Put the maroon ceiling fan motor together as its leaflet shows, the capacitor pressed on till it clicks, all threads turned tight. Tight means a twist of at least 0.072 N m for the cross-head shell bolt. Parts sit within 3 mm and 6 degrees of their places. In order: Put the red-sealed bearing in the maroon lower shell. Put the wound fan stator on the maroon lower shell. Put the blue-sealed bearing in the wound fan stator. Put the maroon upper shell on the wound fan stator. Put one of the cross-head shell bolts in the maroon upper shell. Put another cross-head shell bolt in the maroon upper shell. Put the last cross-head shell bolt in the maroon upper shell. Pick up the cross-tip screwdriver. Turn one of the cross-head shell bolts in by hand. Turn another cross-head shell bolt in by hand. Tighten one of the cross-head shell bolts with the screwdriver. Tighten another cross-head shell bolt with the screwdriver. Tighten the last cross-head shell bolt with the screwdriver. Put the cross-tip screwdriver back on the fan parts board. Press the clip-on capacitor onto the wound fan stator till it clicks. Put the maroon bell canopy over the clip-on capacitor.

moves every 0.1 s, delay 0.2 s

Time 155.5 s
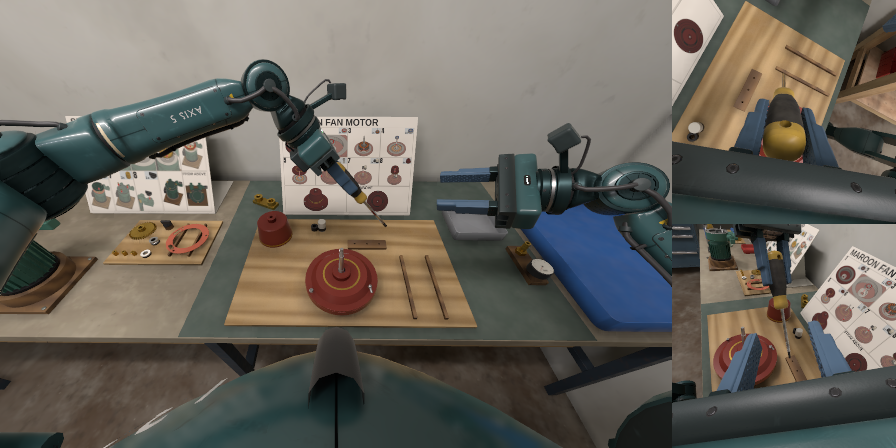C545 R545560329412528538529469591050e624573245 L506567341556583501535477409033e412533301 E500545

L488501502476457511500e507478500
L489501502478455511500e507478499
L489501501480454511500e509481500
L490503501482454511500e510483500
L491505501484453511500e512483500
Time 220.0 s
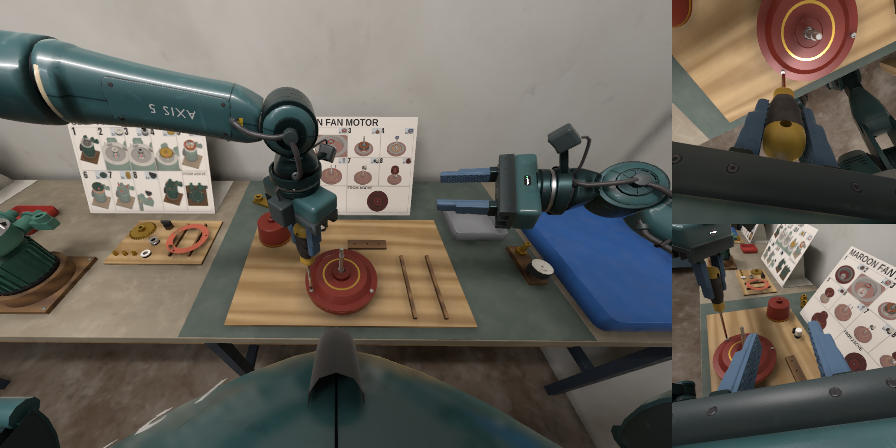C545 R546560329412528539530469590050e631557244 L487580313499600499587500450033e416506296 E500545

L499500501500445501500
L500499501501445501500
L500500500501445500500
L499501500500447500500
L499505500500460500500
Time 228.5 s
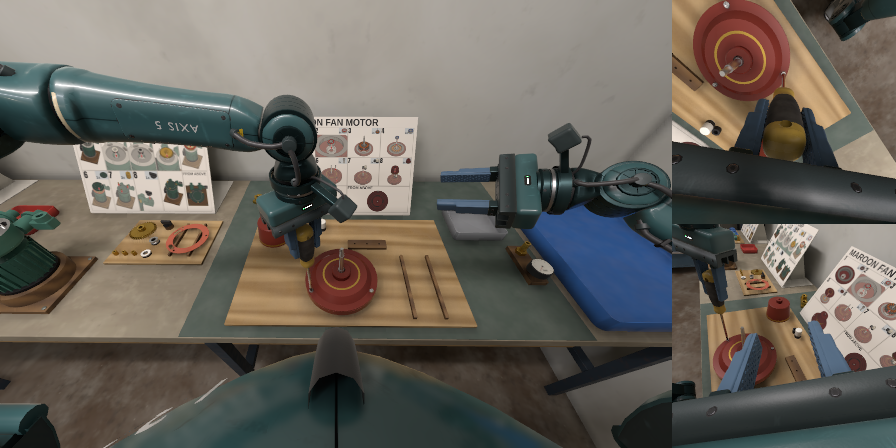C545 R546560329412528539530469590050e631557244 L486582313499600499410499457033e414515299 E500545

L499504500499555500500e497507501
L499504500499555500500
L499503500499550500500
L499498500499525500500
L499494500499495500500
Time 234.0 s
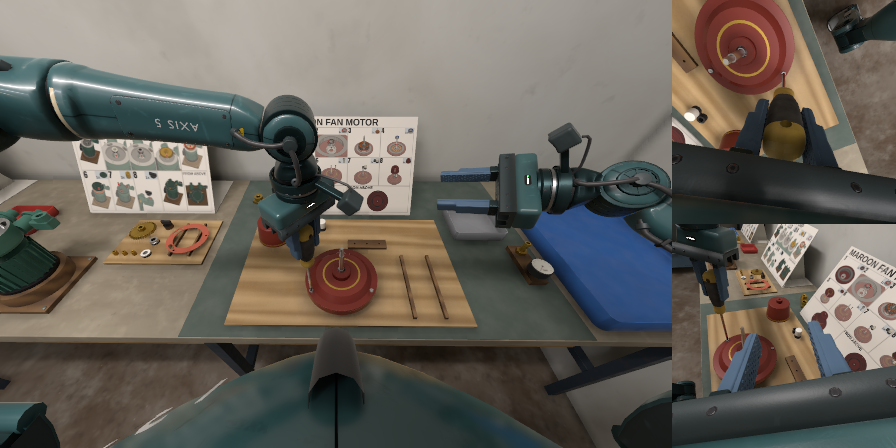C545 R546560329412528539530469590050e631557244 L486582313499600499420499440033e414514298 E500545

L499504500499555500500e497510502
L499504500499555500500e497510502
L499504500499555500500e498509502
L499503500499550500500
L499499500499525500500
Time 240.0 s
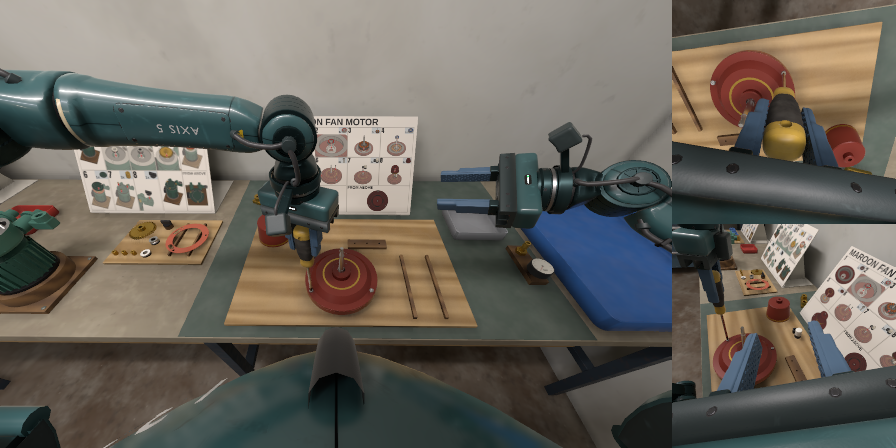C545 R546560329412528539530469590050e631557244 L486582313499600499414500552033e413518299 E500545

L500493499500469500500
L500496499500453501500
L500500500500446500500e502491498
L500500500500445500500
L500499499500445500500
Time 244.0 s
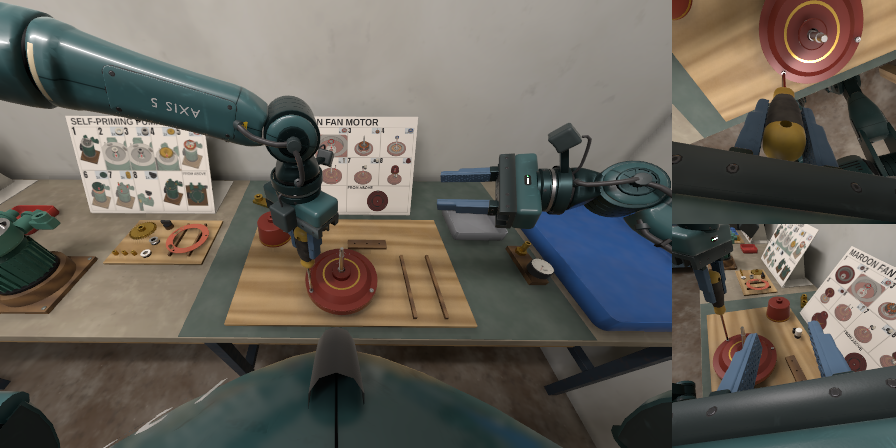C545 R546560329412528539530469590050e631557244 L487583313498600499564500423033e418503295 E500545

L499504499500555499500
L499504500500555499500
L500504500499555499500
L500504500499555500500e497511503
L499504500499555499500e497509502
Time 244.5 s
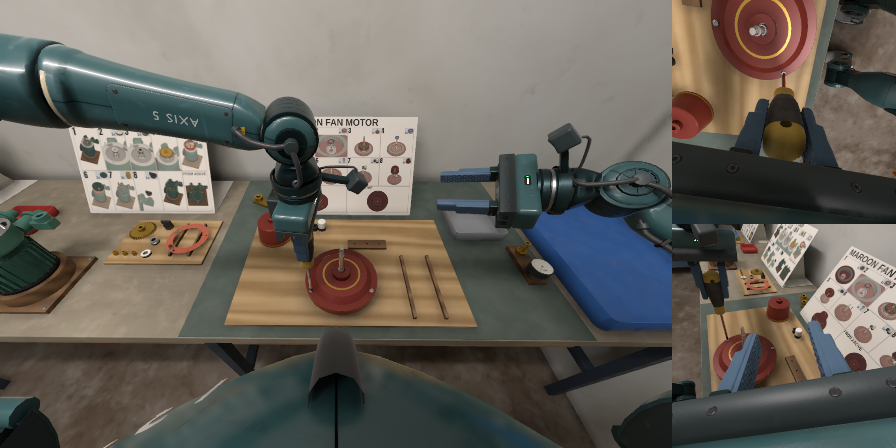C545 R546560329412528539530469590050e631557244 L486583313499600499468499405033e416510297 E500545

L499504500499555499500e496510502
L499504500499555499500e498512503
L500504500499555500500e497512503
L500504500499555500500e498511503
L499504500499555500500e497510502
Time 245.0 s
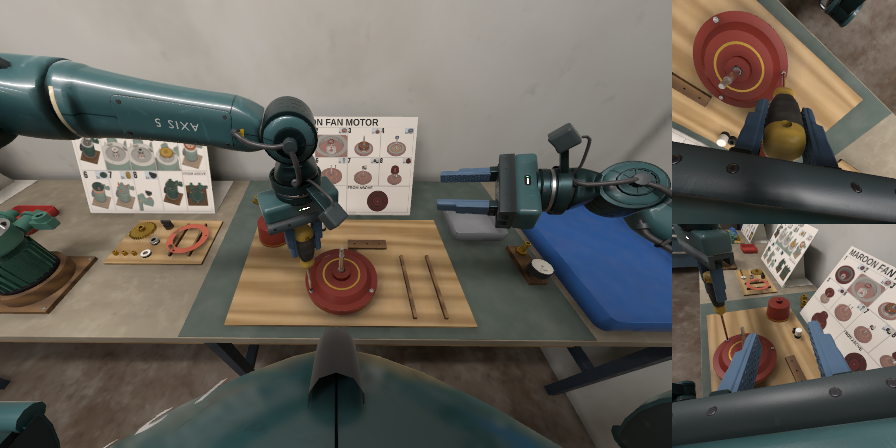C545 R546560329412528539530469590050e631557244 L486583313499600499403499476033e414514298 E500545

L499504500499555499500e498511502
L499503500499550500500e498510502
L500499500499525500500
L500494500499495500500
L500493499500469500500
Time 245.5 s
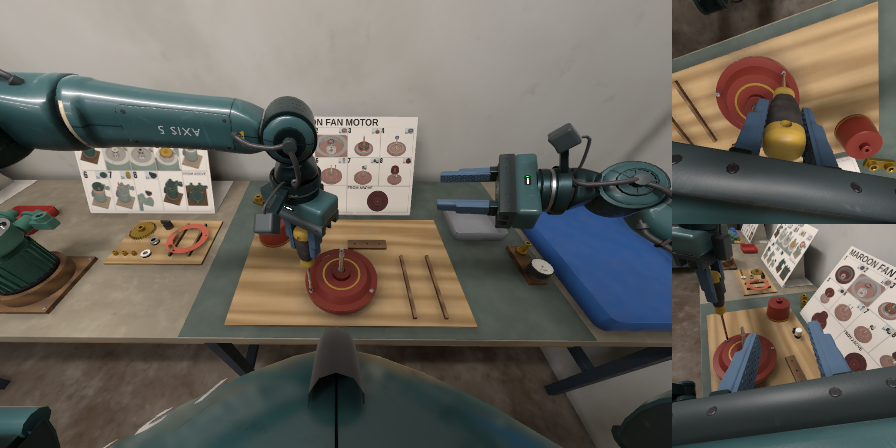C545 R546560329412528539530469590050e631557244 L486583313499600499417500555033e413517299 E500545

L500497499501453500500e501490497
L499500500500447500500
L500499500500445500500
L500499500500445500500e502490498
L501500500500445500500
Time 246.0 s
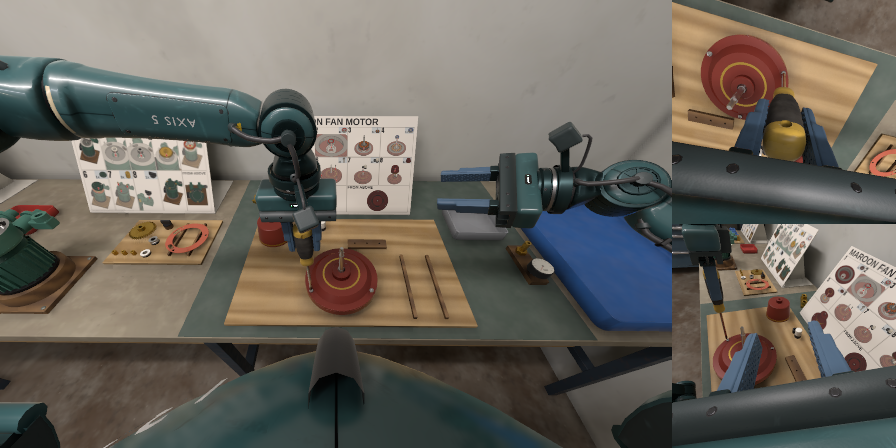C545 R546560329412528539530469590050e631557244 L486581313499600499403499476033e414513298 E500545

L500500500500445500500
L500500500500445500500e503488496
L500500500500445500500
L501499500501445501500
L501499500500445501500
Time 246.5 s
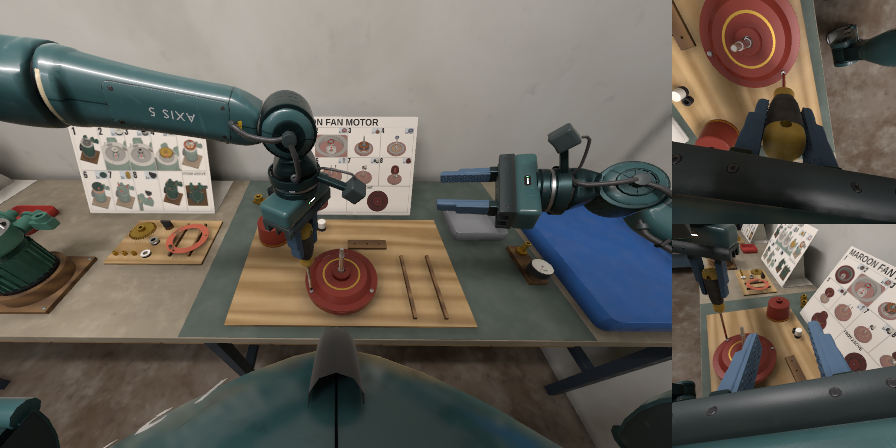C545 R546560329412528539530469590050e631557244 L486581313500600498471498404033e415507296 E500545

L501500500500445500500
L500500500501445500500e505487495
L500500500500445500500
L500499500500445500500
L500499501500445500500e508485495
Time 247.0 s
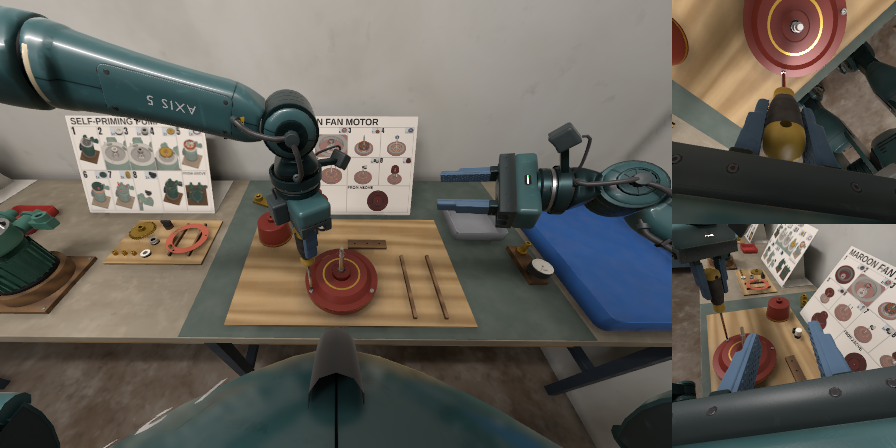C545 R546560329412528539530469590050e631557244 L487581313499600499567500426033e418501294 E500545

L500500500500445501500
L500500500500445501500
L500500500500445500500
L500499501501445500500
L500499500500445500500e512483491
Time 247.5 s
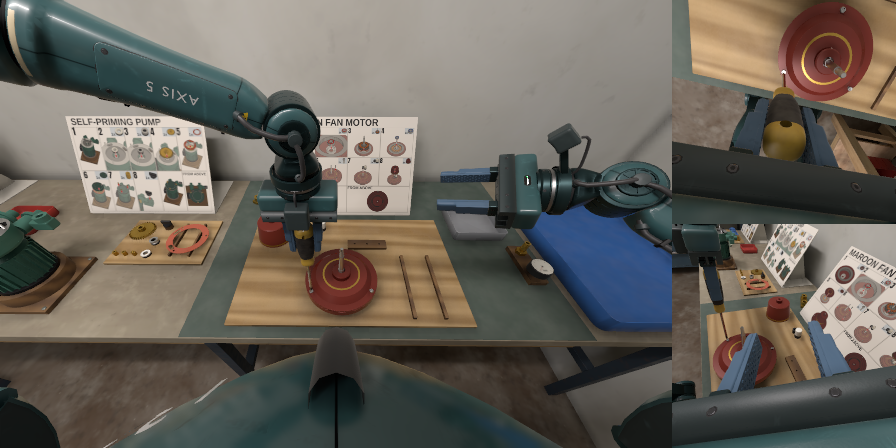C545 R546560329412528539530469590050e631557244 L487581313499600499598501521033e422494291 E500545

L500501500500448500500
L499505501500460501500
L499509500500474501500
L500507500500488500500
hold
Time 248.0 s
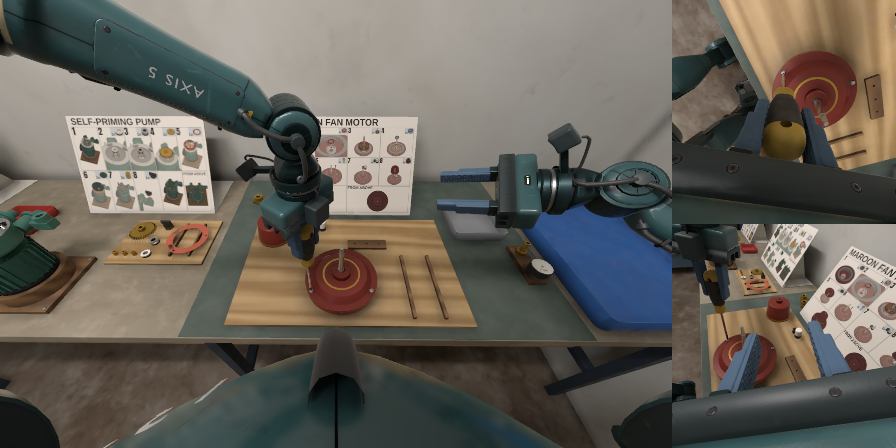C545 R546560329412528539530469590050e631557244 L486583313499600499552502585033e428488288 E500545

hold
hold
L500504500500523500500
L500504500500546499500
L500504500499556499500
L500504500499557499500
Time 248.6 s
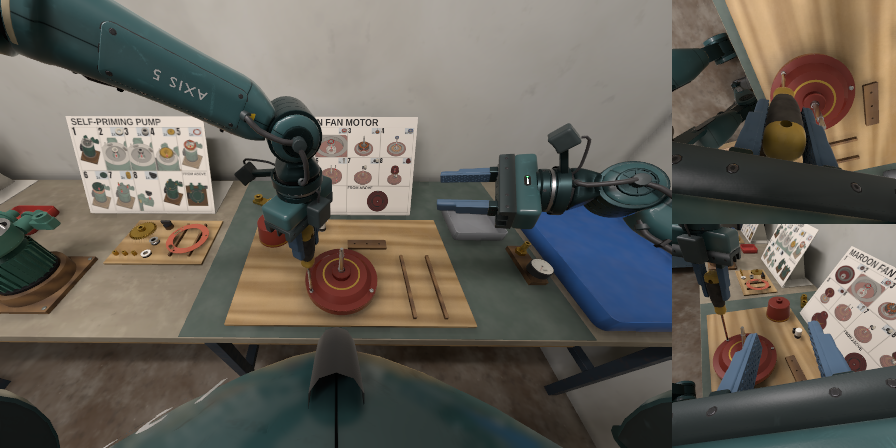C545 R546560329412528539530469590050e631557244 L487583313498600499567502574032e426490290 E500545

L500504499500556499500e490516507
L500504499500556499500e491515506
L500504499500557500500e491516507
L499505500499557500500e491516507
L499505500499557499500e492515506
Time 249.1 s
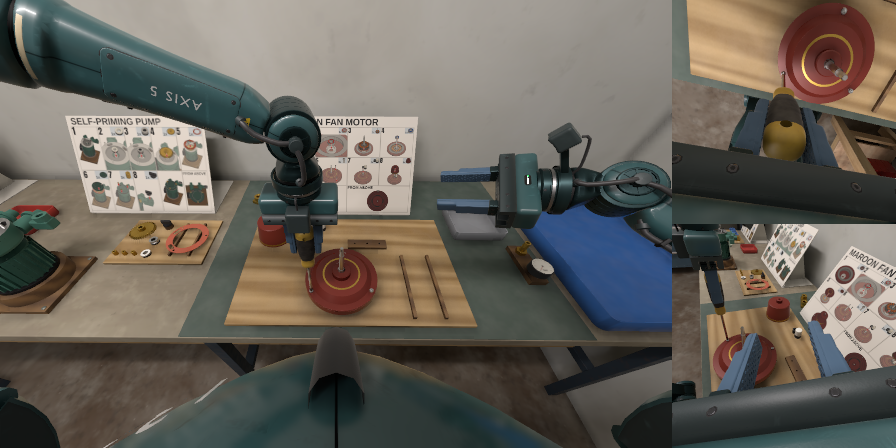C545 R546560329412528539530469590050e631557244 L487583313499600499598501480032e421498294 E500545

L499505500499556499500
L499505500499556499500
L499505500500557500500
L499505499500557500500e495513504
L499505500499556499500e495512503
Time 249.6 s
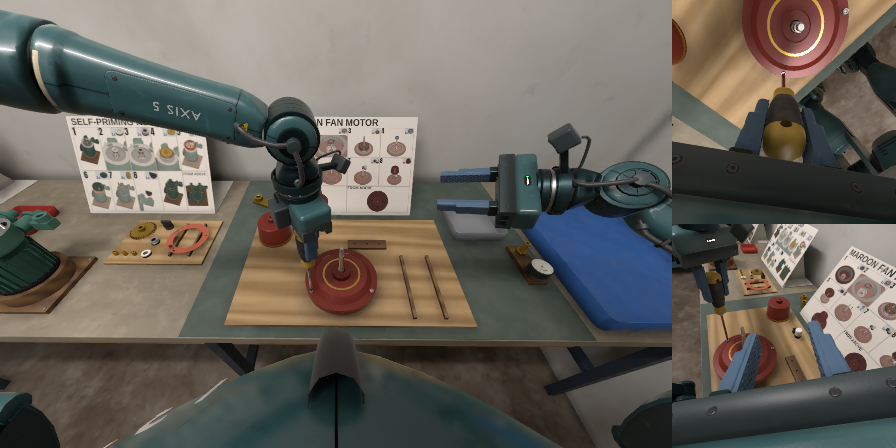C545 R546560329412528539530469590050e631557244 L487583313499600499532499405032e417505296 E500545

L499505500499557499500e495512503
L499505500499557500500e496513504
L499505500500557500500e497514504
L499506500499556499500e496513503
L499506501499556499500e497513503
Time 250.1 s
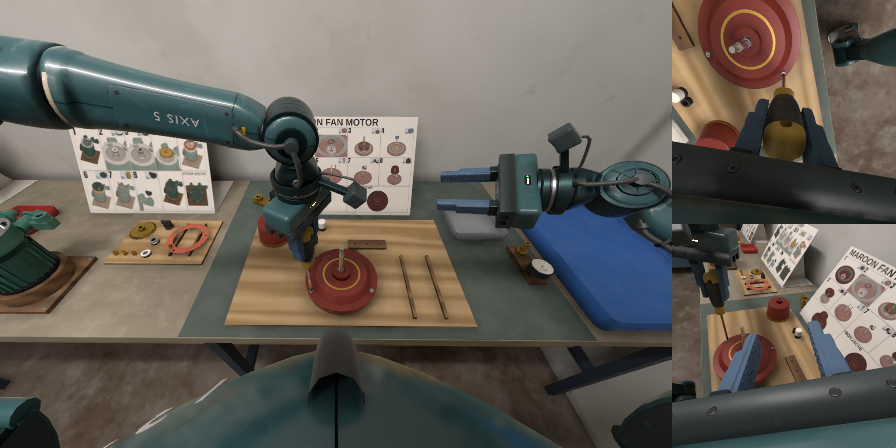C545 R546560329412528539530469590050e631558244 L486583313499600499434498424032e415510298 E500545

L499506500499553500500e497511503
L499506500500534500500
hold
hold
L500506500499502500500
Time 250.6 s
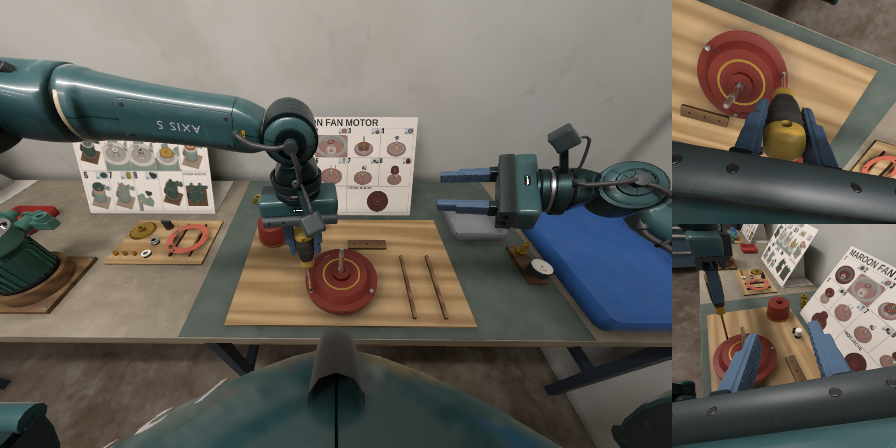C545 R546560329412528539530469590050e631558244 L486583313499600499400499494033e414514298 E500545

hold
hold
L499506500500516499500
L499506500499527499500
L499506500499520500500
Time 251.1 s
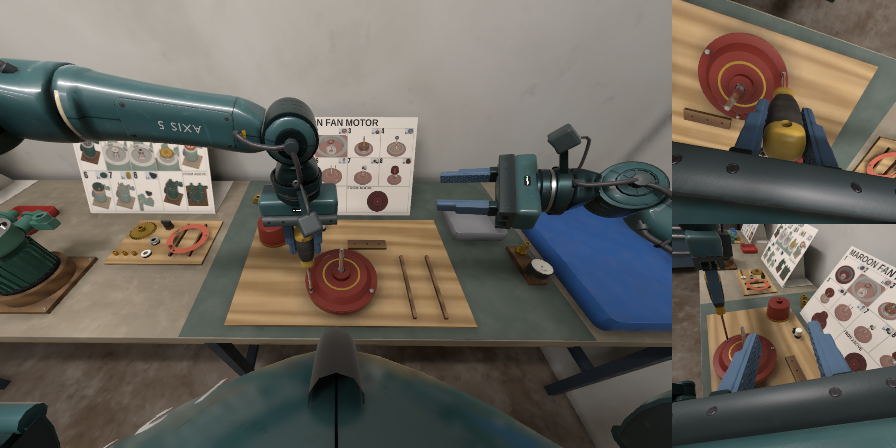C545 R546560329412528539530469590050e631558244 L486583313499600499400498497033e414514299 E500545

L500506500500509500500
hold
hold
L499500500
L499495500499498500500
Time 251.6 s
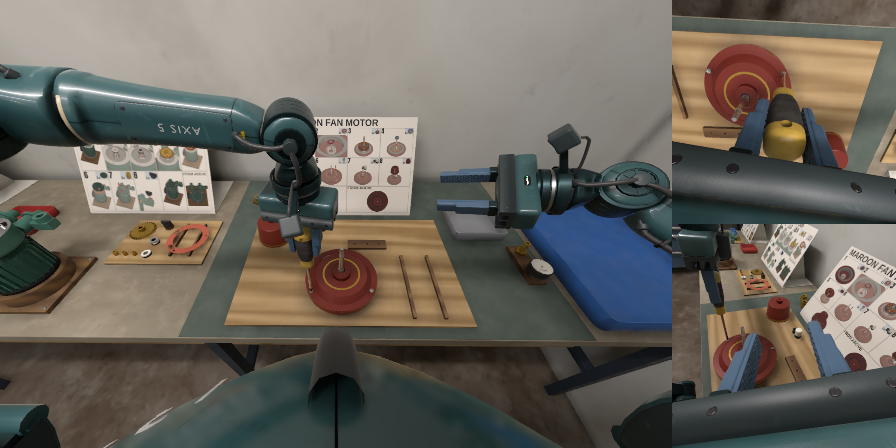C545 R546560329412528539530469590050e631558244 L486583313499600499402499519033e414515299 E500545

R500500500 L500489500500480500500
L500484499500460500500e502484495
L501485499500450500500e503482494
L503487500500448500500e504484495
L508489500500448500500e509484497
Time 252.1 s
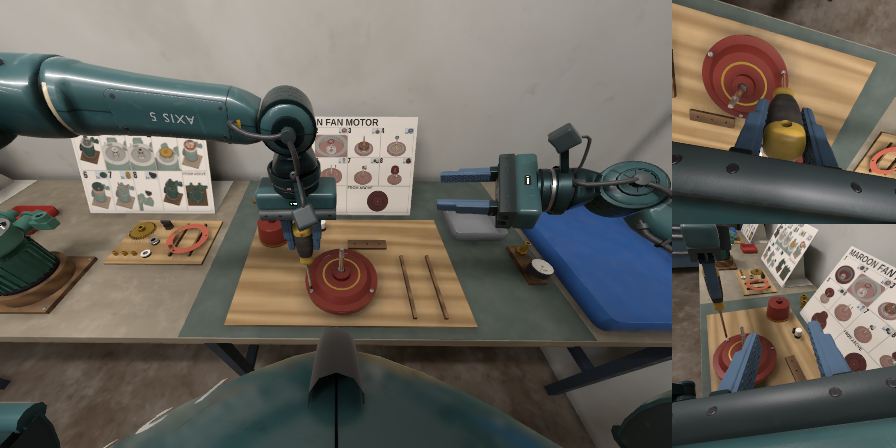C545 R546560329412528539530469590050e631557244 L486578313499600499402499479033e414510297 E500545

L513491500500447500500
L517495500500447500500
L520499500500448500500
L521500500500448500500e525486500
L522499500501448500500
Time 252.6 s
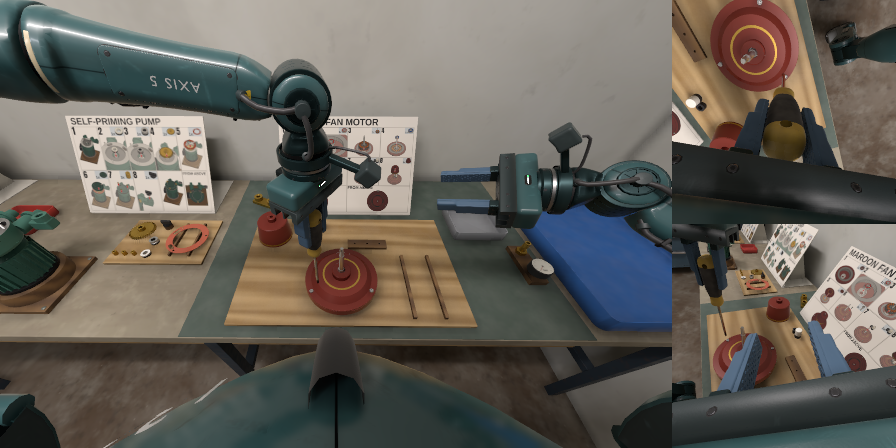C545 R546560329412528539530469590050e631557244 L493574313499600498464498407033e422502296 E500545

L521499500501447500500
L521500501500447500500
L521500501500448500500e527487496
L521500501500448500500e528485494
L521500500500447500500
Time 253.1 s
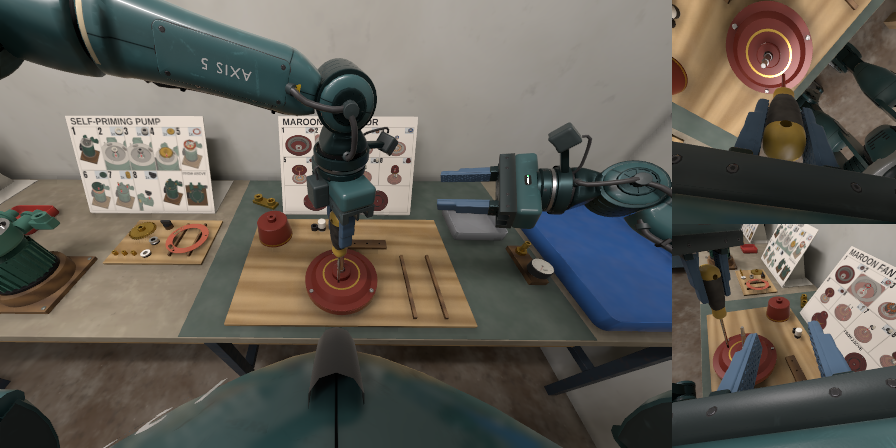C545 R546560329412528539530469590050e631557244 L504574313499600499558499418033e436495295 E500545

L521500500500447500500
L521500501501448500500
L520500501501448500500
L517503501500448500500
L512506500500448500500
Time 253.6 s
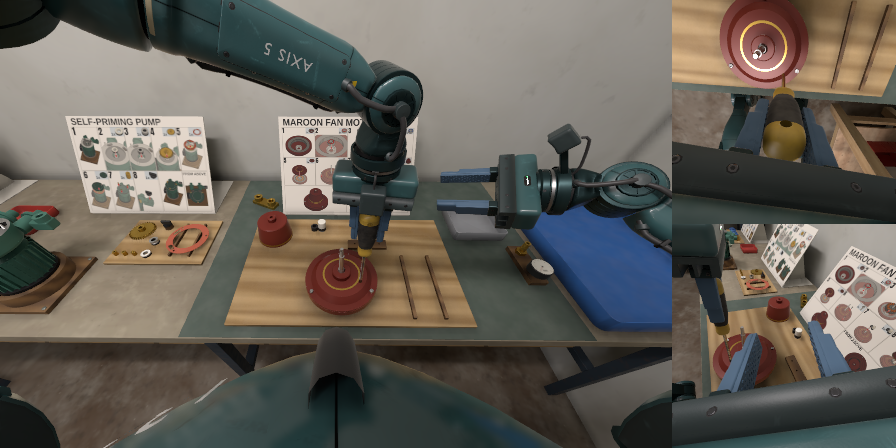C545 R546560329412528539530469590050e631557244 L516574313499600499600501503033e451489291 E500545

L507509500500448500500
L502510501500451500500e513498494
L500507501500469500500e505501499
hold
hold
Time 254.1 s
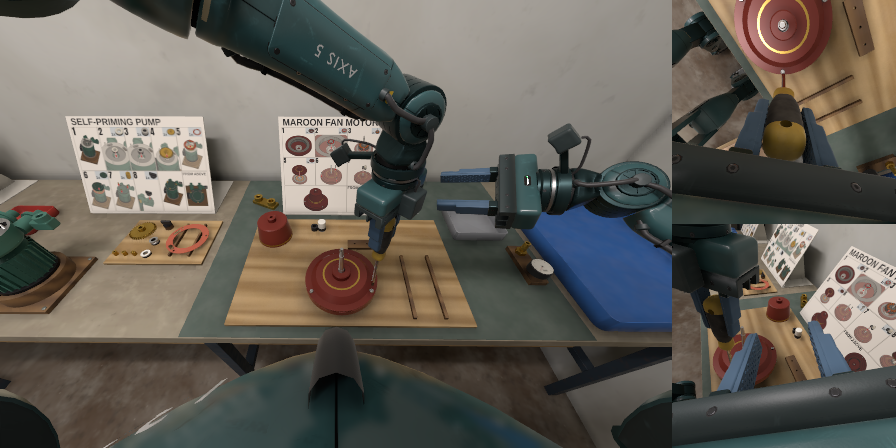C545 R546560329412528539530469590050e631557244 L520578314499600499558501582033e460487287 E500545

L500500499500500500500
hold
L500500500
L500503499
L500506497e498505504
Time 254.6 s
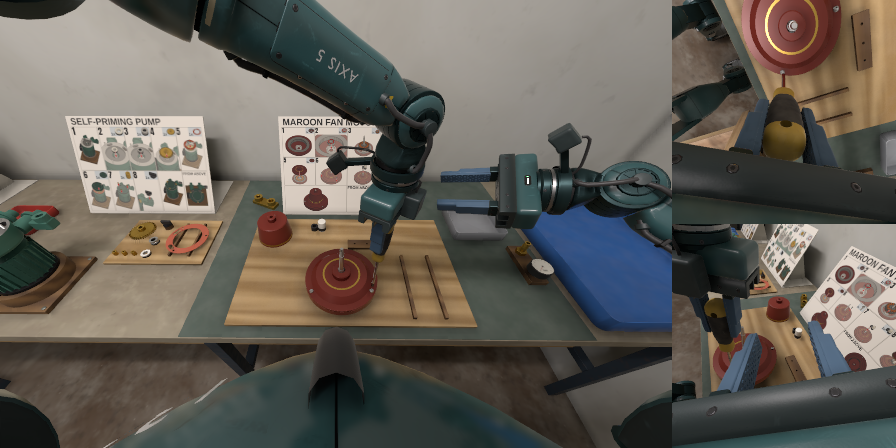C545 R546560329412528539530469590050e631557244 L520579313499600499554501584033e460487287 E500545

L500507498e497507507
L500506500e497507506
L500506500e500505504
L500507499e501504503
hold
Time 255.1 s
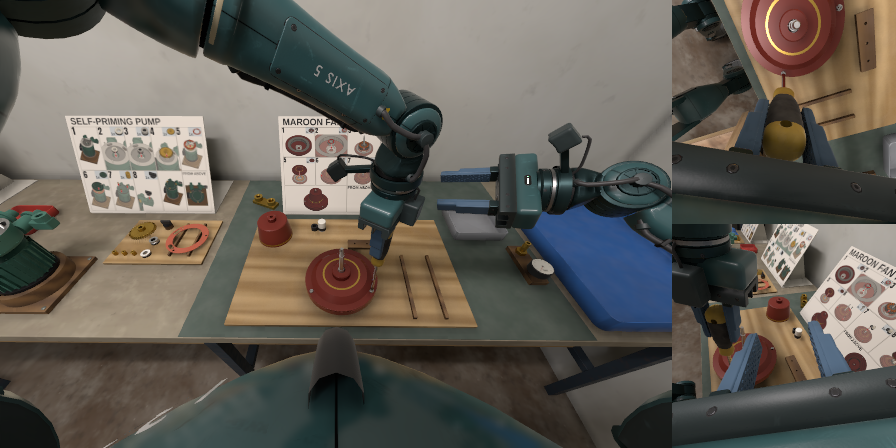C545 R546560329412528539530469590050e631557244 L520582313499600499554501584032e459490290 E500545

hold
hold
L500504500499522500500
L500504499500545500500
L500504499500554500500
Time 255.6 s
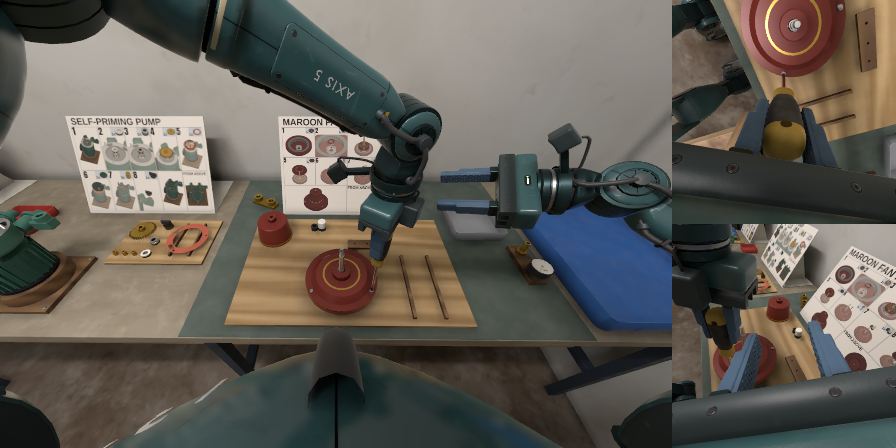C545 R546560329412528539530469590050e631557244 L520582313499600499564501576032e458491291 E500545

L500504500499554500500
L499504500499554500500
L499504499499554500500
L499504499499554500500
L499504499499555500500e494514508
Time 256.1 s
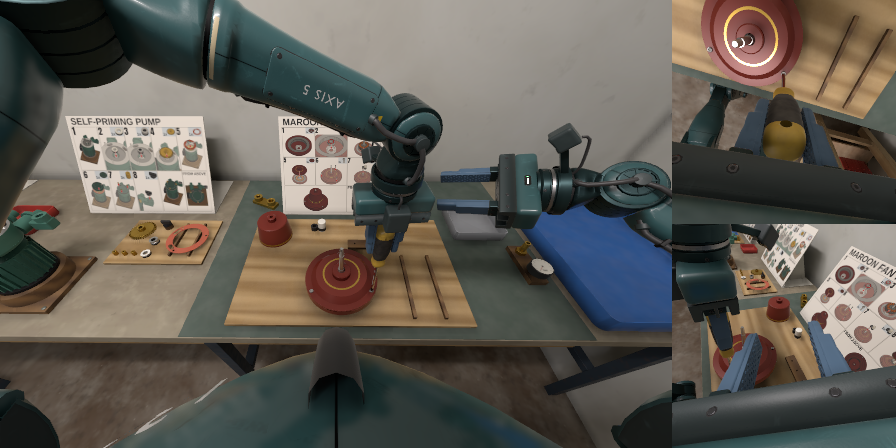C545 R546560329412528539530469590050e631557244 L521582313499600499599501487032e453499297 E500545

L499504499499555500500
L499504499499554500500
L499505499499554500500
L499505499499555500500
L499505499499555500500
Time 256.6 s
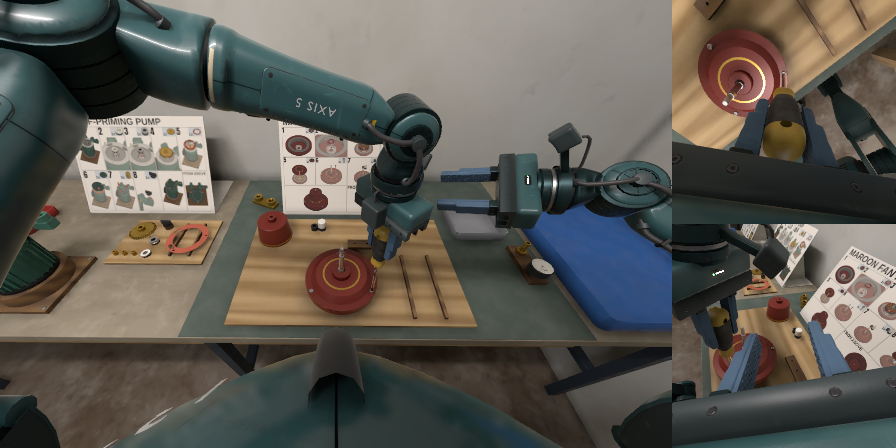C545 R546560329412528539530469590050e631557244 L521582313499600499542500409032e449506301 E500545

L499505499499554500500e497512505
L499505500499554500500e498510504
L499505499499555500500
L499505500499555500500
L499505500499555500500
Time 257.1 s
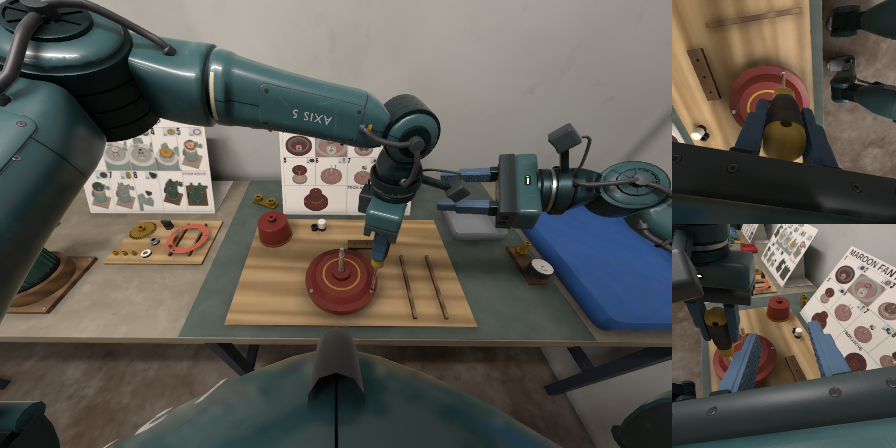C545 R546560329412528539530469590050e631557244 L520582313499600499445499416032e447512303 E500545

L499505500499554500500
L499505500499554500500
L499505500499555500500e498508502
L499505500499555500500
L500505499499554500500
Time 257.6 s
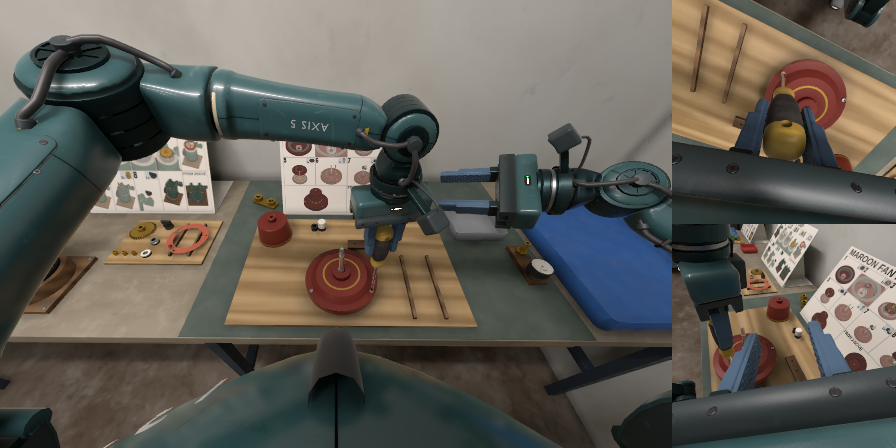C545 R546560329412528539530469590050e631557244 L520582313500600499400500502032e446517305 E500545

L500504499499549501500
L500499499499524501500
L499495499499495500500
L499494499500469500500
L500496499500453500500
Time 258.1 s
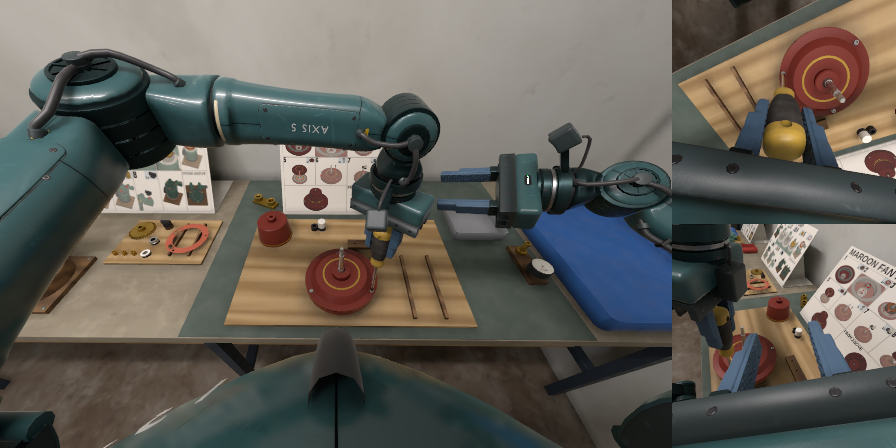C545 R546560329412528539530469590050e631557244 L520581312499600499416500555032e446519305 E500545

L501499500500446500500e502489497
L500500500500445500500
L500500500500445500500
L500500500500445500500
L500500500500445501500
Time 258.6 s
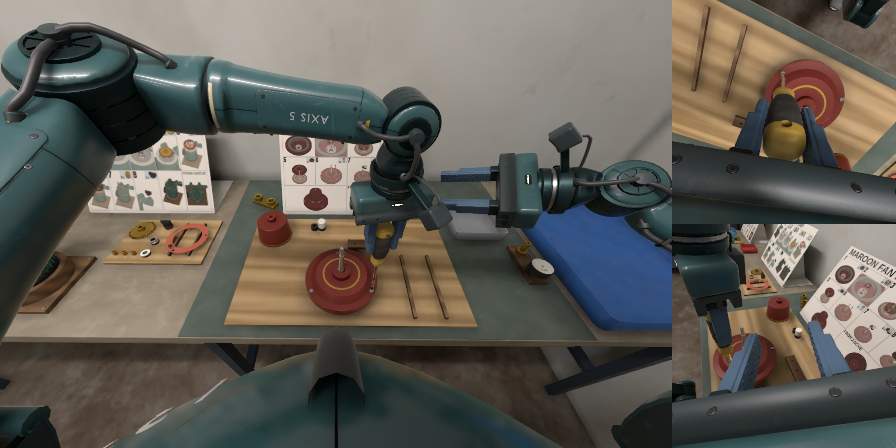C545 R546560329412528539530469590050e631557244 L520580312499600499408499462033e446514304 E500545

L501499500500445500500e504487496
L501499500501445500500
L500500500501445500500
L500500499500445500500
L500500500500445500500
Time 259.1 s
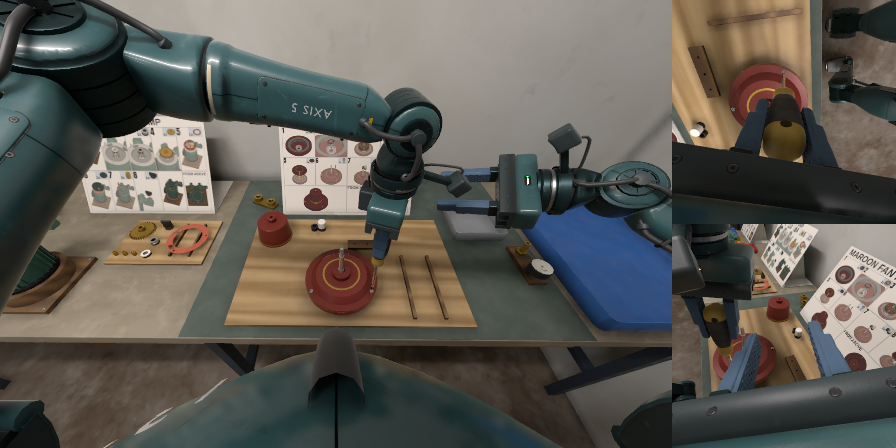C545 R546560329412528539530469590050e631557244 L520581312499600499486499401033e448508302 E500545

L501499500500445500500e506486493
L501500500500445500500
L500499501500445500500
L500499501500445501500
L500500501500445501500
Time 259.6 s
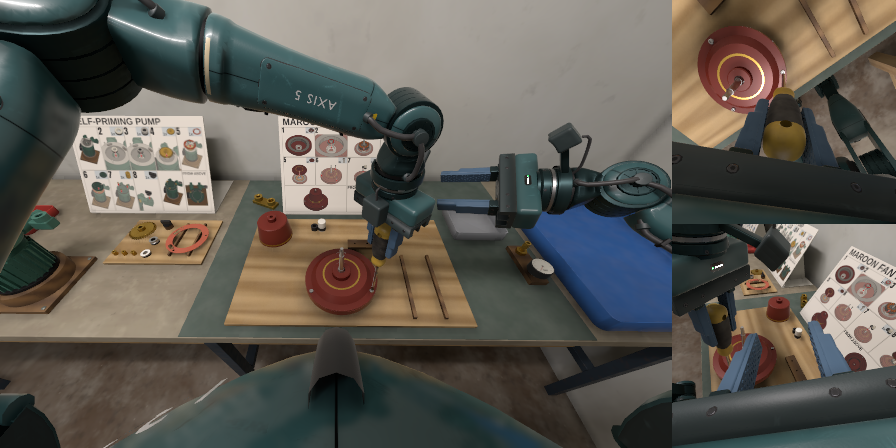C545 R546560329412528539530469590050e631557244 L520580312500600499578500437033e450501299 E500545

L500500500501445500500e509484490
L499499500501445500500
L499499500500445500500
L500500501500445500500
L500501501500448500500
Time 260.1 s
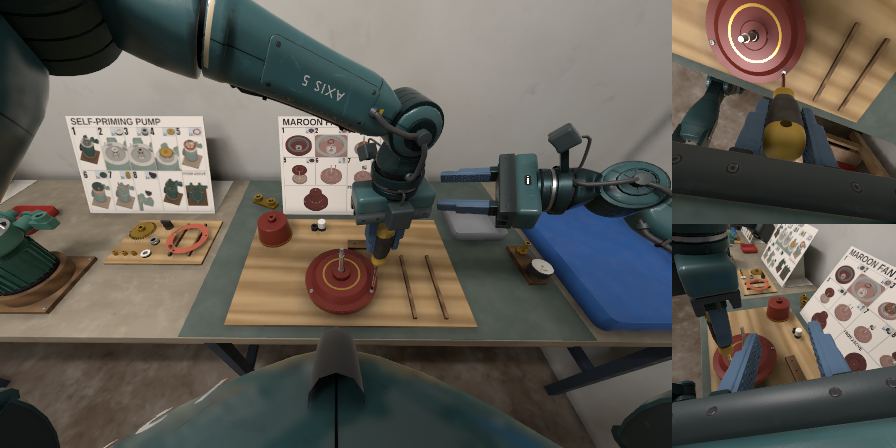C545 R546560329412528539530469590050e631557244 L520580312499600499594501535033e455494293 E500545

L500505500500460500500
L500509500500475500500e510496494
L500507500500488500500
hold
hold
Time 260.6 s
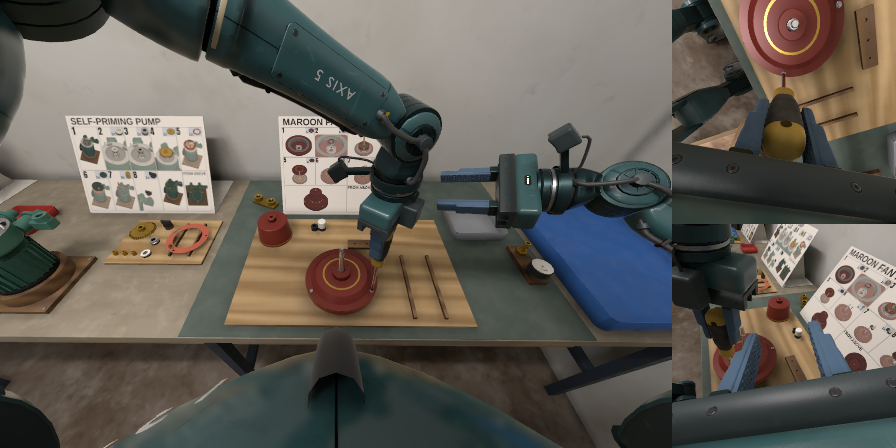C545 R546560329412528539530469590050e631557244 L520582313499600499554501584032e459489290 E500545

hold
L500504500500523500500
L500504500500546500500
L500504500499554500500
L500504500499555500500
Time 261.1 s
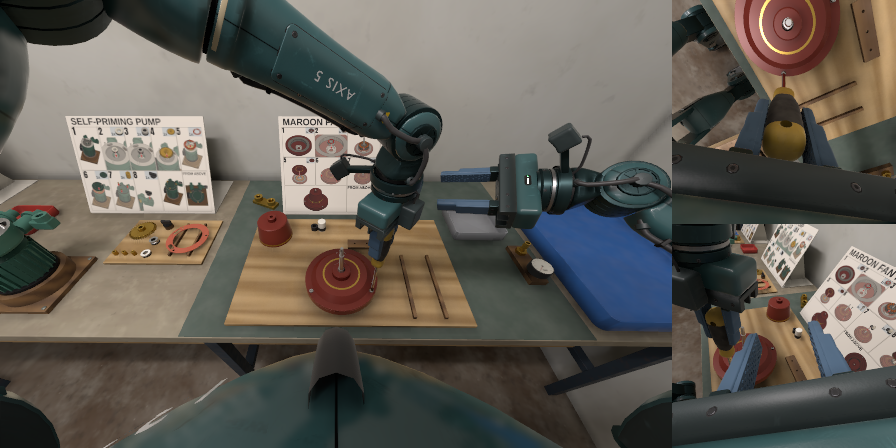C545 R546560329412528539530469590050e631557244 L521582313499600499578501563032e458492292 E500545

L500504499500555500500
L499504499499555500500
L499504500499555500500
L499504500499555500500e492514509
L499504499499555500500e493514508
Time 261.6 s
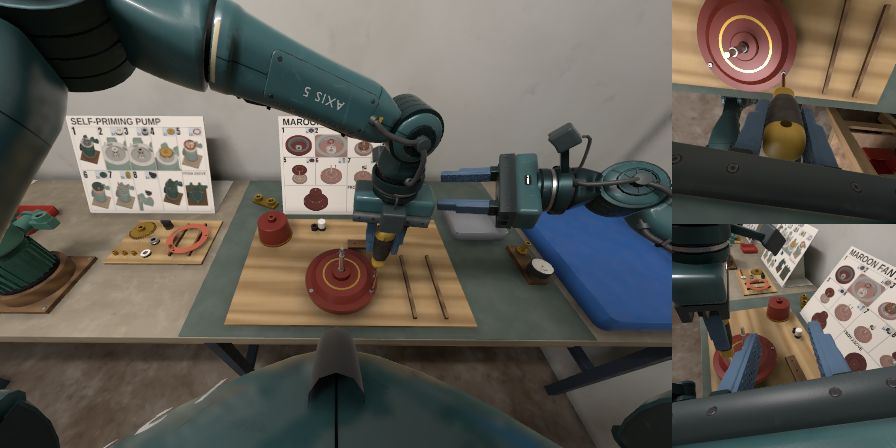C545 R546560329412528539530469590050e631557244 L521582313499600499595501468032e452500298 E500545

L499504499499556500500e493515508
L499504499499555500500e494516508
L499504499499555500500e494515507
L499504499499555500500e495515507
L499504500499555500500e495514506
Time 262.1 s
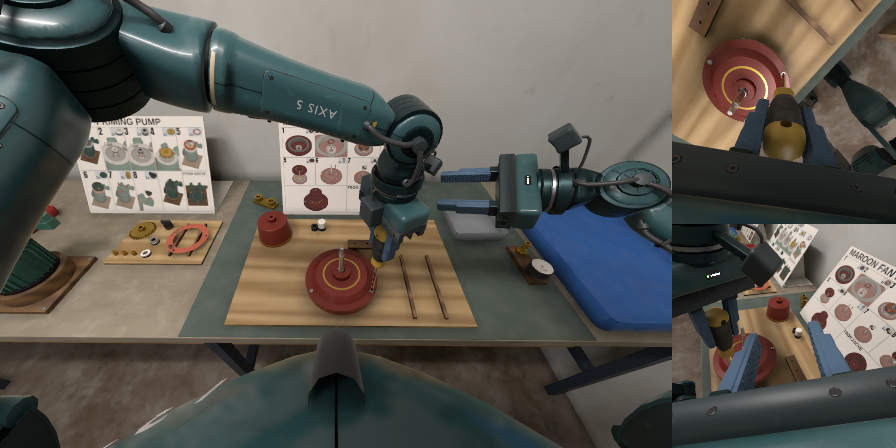C545 R546560329412528539530469590050e631557244 L521582312499600500523500403032e449506301 E500545

L499504500498555500500e495513505
L499504500498555500500
L499504499499555500500
L499504499499556500500
L499504500499556500500
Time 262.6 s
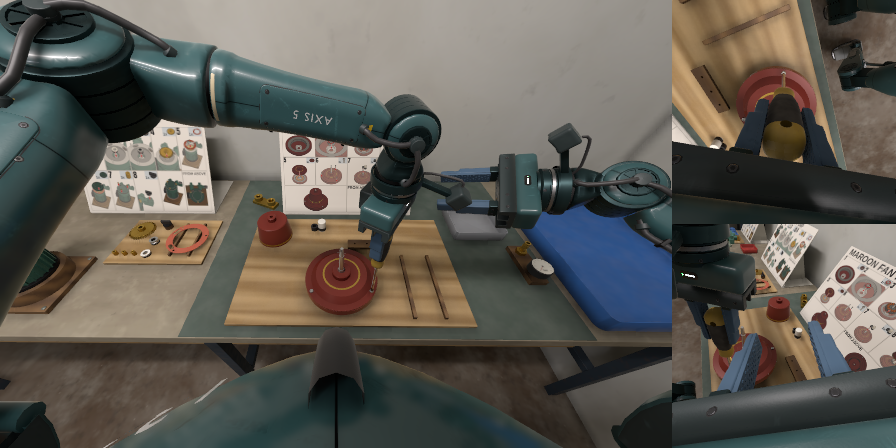C545 R546560329412528539530469590050e631557244 L520582312499600500430499429032e447512303 E500545

L499504500498555500500
L499504500498555500500e498511503
L499504500499555500500e498508502
L499504500499555500500
L499503500499550501500
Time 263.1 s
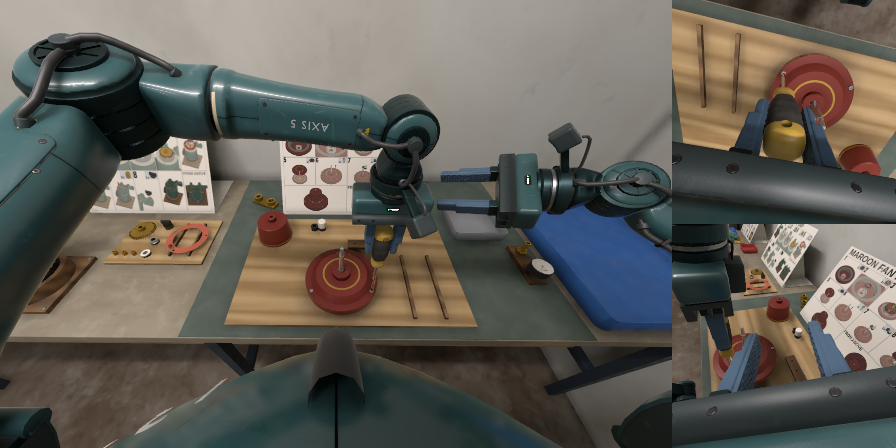C545 R546560329412528539530469590050e631557244 L520582313499600500403500522032e446517305 E500545

L499499500499524501500
L499494500499494501500
L499494500499469501500
L500497500500453500500
L500499499500447500500
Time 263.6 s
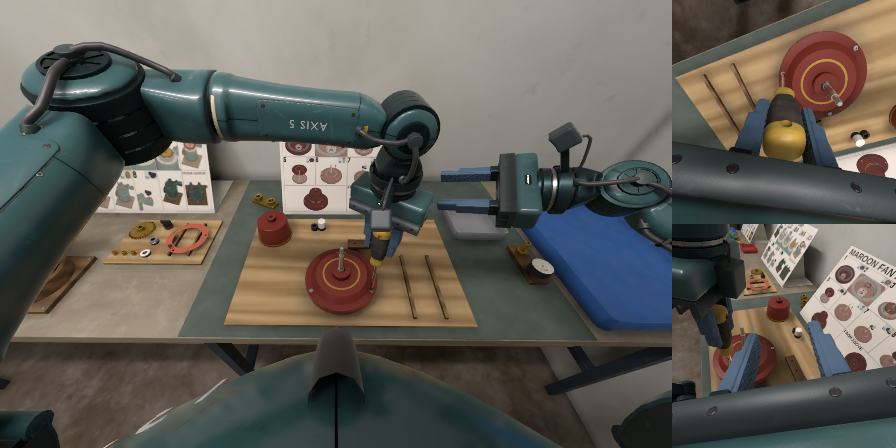C545 R546560329412528539530469590050e631557244 L520580313499600499409499541032e446517305 E500545

L500499499500446500500e501489497
L501500500500445500500
L501500500501445500500
L500500500501445500500
L500500500500445500500e503488496
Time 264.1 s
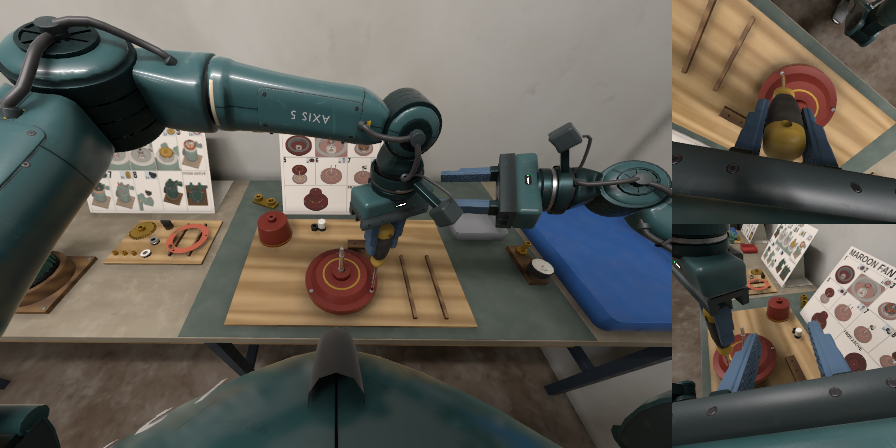C545 R546560329412528539530469590050e631557244 L520580312499600499417498444032e447513303 E500545

L500499500500445500500
L501499500500445500500
L501500500500445500500
L501500500500445500500
L500499500501445501500e506484492
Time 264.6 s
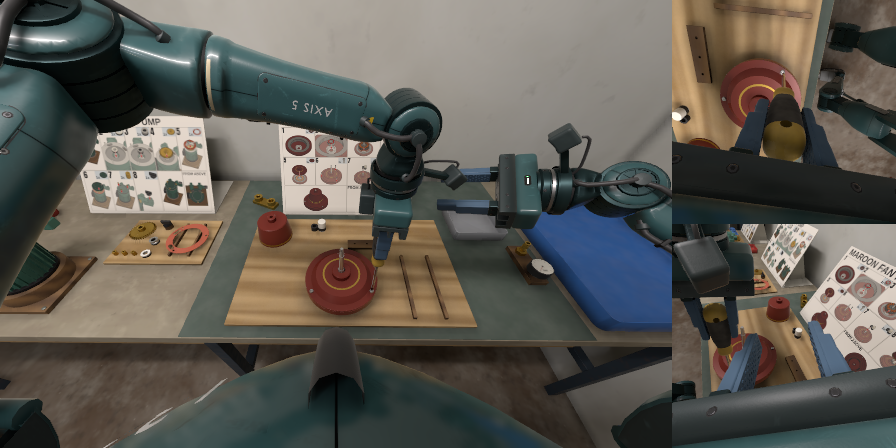C545 R546560329412528539530469590050e631557244 L520581312499600498506498400032e448507301 E500545

L500499500501445501500
L500500501500445500500
L500500501500445500500
L500500501500445500500
L501499500501445500500e509484489
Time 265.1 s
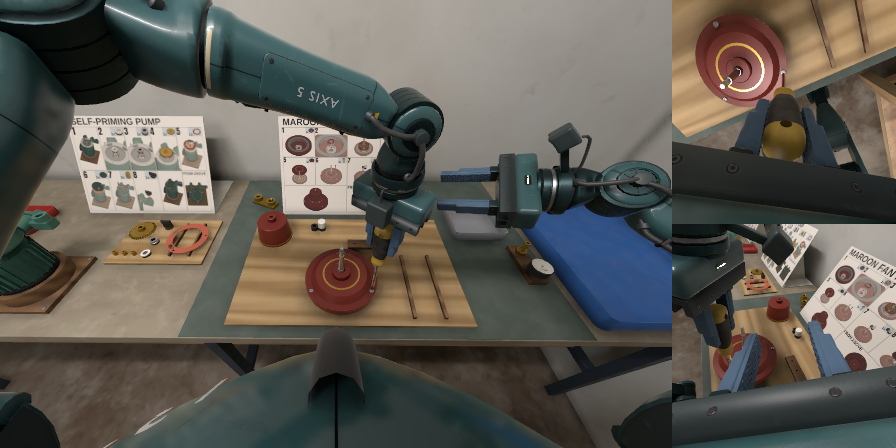C545 R546560329412528539530469590050e631557244 L520580312499600499589500454032e452499297 E500545

L500499500500446500500
L500499500500446500500
L499500501500445500500
L499501501500447501500
L500505500500460500500
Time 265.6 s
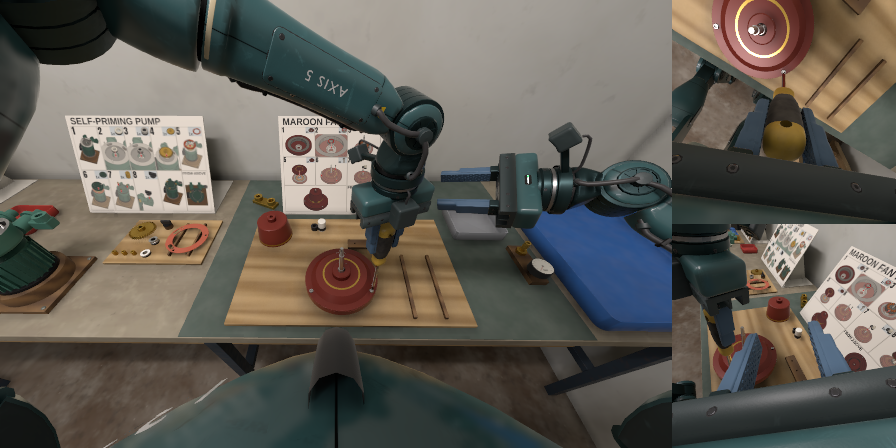C545 R546560329412528539530469590050e631557244 L520580313499600499585501553032e456492292 E500545

L500509500500475500500
L499507500500488500500
L500504500500496500500
hold
hold
